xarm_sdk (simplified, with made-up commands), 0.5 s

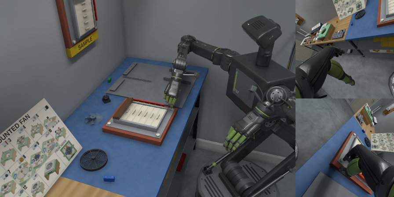R 385 -197 860, 13 -11 -99, 58 82 -1, 13, tips 15 26 124, 15 64 125, 6 44 74, -10 40 66, -22 39 60. L 319 301 1000, 0 0 -100, -100 0 0, 96, tips 15 12 123, 21 -106 124, 4 -106 125, -13 -107 122, -28 -104 102. Base. Camera 881 940 1744, -25 -79 -56, -95 32 -3
right.set_servo_cartesian([385.2, -197.0, 859.5, -179.1, 9.4, 145.0])
right.set_gripper_position(113)
right.move_thumb(15.0, 25.9, 124.3)
right.move_index(15.2, 64.0, 124.5)
right.move_middle(6.3, 43.5, 74.1)
right.move_ring(-9.8, 40.1, 65.8)
right.move_little(-21.5, 39.1, 59.5)
left.set_servo_cartesian([319.3, 301.3, 1000.3, 180.0, 0.0, -90.0])
left.set_gripper_position(850)
left.move_thumb(15.1, 12.0, 123.1)
left.move_index(21.1, -105.7, 124.2)
left.move_middle(4.0, -106.2, 125.3)
left.move_ring(-12.5, -106.9, 121.5)
left.move_little(-28.1, -104.4, 102.2)
base.move(0.0, 0.0, 0.0)

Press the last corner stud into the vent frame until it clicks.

right.set_servo_cartesian([381.8, -201.1, 859.3, -176.9, 8.7, 145.4])
right.set_gripper_position(156)
right.move_thumb(14.7, 26.3, 124.3)
right.move_index(15.2, 74.0, 127.1)
right.move_middle(6.2, 43.6, 74.2)
right.move_ring(-9.8, 40.2, 65.7)
right.move_little(-20.9, 39.1, 59.0)
left.set_servo_cartesian([320.8, 300.2, 1000.6, 180.0, 0.0, -90.0])
